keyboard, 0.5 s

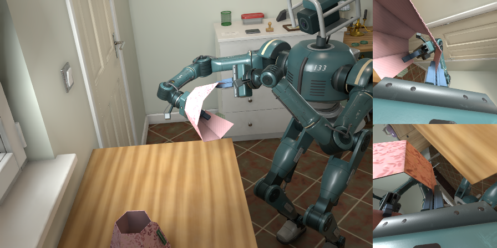R 22 702 1303, 77 38 -52, -11 88 47, 1. L 76 549 1263, -78 32 55, 2 -85 52, 1. Base. Camera 1667, -4 49 87, 100 8 0

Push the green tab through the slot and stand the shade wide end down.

R> d4 r14 w4 i9 e4 l17 x1 L> d6 f22 w17 k11 e1 j11 x1
